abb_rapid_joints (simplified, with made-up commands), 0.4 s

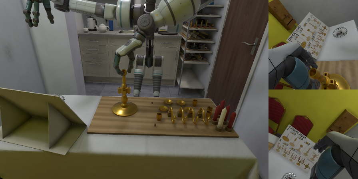R joints 34 98 13 113 90 -72 26, 606 -505 489, 0 0 -100, 100 0 0, 119, tips 21 -14 152, 30 130 154, 6 130 155. L joints 144 26 -125 119 68 -33 57, 621 -79 259, 0 1 -100, -65 76 1, 30, tips 21 -33 153, 34 -84 155, 9 -83 155. Torso joints 453. Base. Camera 1419 95 565, -88 -13 -46, -16 99 1
T_ROB_R: MoveAbsJ [33.6,97.5,13.0,113.4,89.6,-72.3,26.2], v10, fine, tool0;
T_ROB_R: g_MoveTo 119.0;
T_ROB_R: Set_thumb [21.3,-13.6,151.9];
T_ROB_R: Set_index [30.0,129.6,153.6];
T_ROB_R: Set_middle [5.7,130.3,154.5];
T_ROB_L: MoveAbsJ [144.0,26.1,-125.0,119.0,68.4,-32.9,57.0], v10, fine, tool0;
T_ROB_L: g_MoveTo 30.2;
T_ROB_L: Set_thumb [21.3,-32.7,153.4];
T_ROB_L: Set_index [34.0,-83.6,154.9];
T_ROB_L: Set_middle [8.6,-83.0,154.7];
Set_torso [452.8];
Set_base [0.0,0.0,0.0];

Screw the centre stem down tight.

T_ROB_R: MoveAbsJ [33.4,97.8,13.1,113.4,89.7,-72.2,26.3], v20, fine, tool0;
T_ROB_L: MoveAbsJ [141.2,21.4,-119.5,122.2,58.8,-60.9,99.2], v60, fine, tool0;
T_ROB_L: g_MoveTo 30.3;
T_ROB_L: Set_thumb [21.2,-32.8,153.4];
T_ROB_L: Set_index [33.9,-83.5,154.9];
T_ROB_L: Set_middle [8.6,-82.9,154.7];
Set_base [-0.4,-0.4,0.0];
